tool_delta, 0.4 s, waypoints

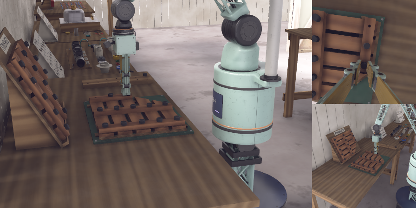R -139 544 1765, 0 100 0, -23 0 97, 20. Base. Camera 613, 0 33 94, 100 1 0

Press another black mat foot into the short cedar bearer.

R500500510500500500480 B500500500
